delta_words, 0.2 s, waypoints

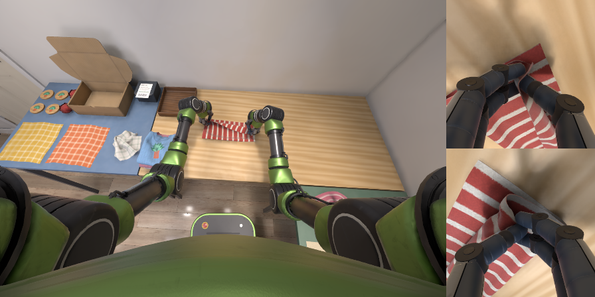R 153 797 509, -7 100 0, 58 4 -81, 0, tips 0 -1 142, 12 3 146, -12 -1 144. L -89 799 579, 7 100 7, 65 -10 76, 0, tips 0 2 145, 12 -3 146, -12 -3 147. Base. Head 0 63. Camera 829, 0 89 45, 100 0 0

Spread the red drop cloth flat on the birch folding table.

R right 2 down 1 away 6 tipaway 0t500522485i500478487m500482489 L right 0t500471481i500522487m500525486 B500500500
